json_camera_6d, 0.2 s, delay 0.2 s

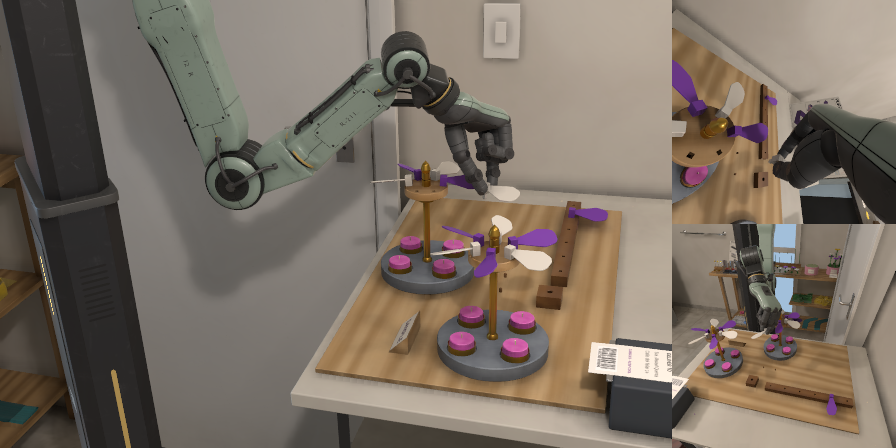R 251 -71 1451, 26 95 17, 78 -31 54, 0, tips 19 43 148, 22 69 150, 8 54 76, -13 52 68. Base. Camera 1622, -6 -90 -42
{"arm": {"position": [0.251, -0.071, 1.451], "rotation": [-0.563, 0.009, 0.826, 0.784, -0.310, 0.538], "gripper": 0.000, "thumb": [0.019, 0.043, 0.148], "index": [0.022, 0.069, 0.150], "middle": [0.008, 0.054, 0.076], "ring": [-0.013, 0.052, 0.068]}, "base": [0.000, 0.000, 0.000]}

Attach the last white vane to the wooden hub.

{"arm": {"position": [0.174, -0.099, 1.476], "rotation": [-0.351, -0.043, 0.935, 0.917, -0.218, 0.334], "gripper": 0.000, "thumb": [0.020, 0.053, 0.145], "index": [0.023, 0.059, 0.147], "middle": [0.008, 0.054, 0.076], "ring": [-0.013, 0.052, 0.068]}, "base": [0.000, 0.000, 0.000]}
